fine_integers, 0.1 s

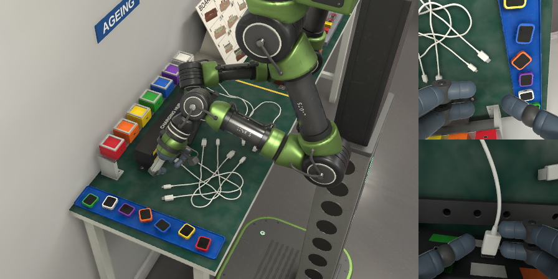R 421 -49 35, 4 7 -100, -30 95 6, 23, tips 0 -21 130, 12 18 130, -12 19 130. L 314 286 174, 19 -6 -98, 29 96 0, 25, tips 0 22 130, 12 -21 131, -12 -21 131. Base. Camera -217 1102 1292, 31 -62 -72, -90 -44 0
42086,-4874,3507,-4738,30522,1005,2280,0,-2128,12956,1152,1834,13034,-1151,1890,13036,31379,28618,17355,4367,29100,-434,2501,0,2158,12974,1152,-2053,13086,-1151,-2054,13086,0,0,0

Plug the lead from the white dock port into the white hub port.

42257,-4892,3460,-4489,30729,912,2613,0,-2437,13017,1152,1807,13022,-1151,1916,13028,31433,28628,17326,4370,29104,-421,2530,0,2180,12983,1152,-2061,13108,-1151,-2062,13108,0,0,0
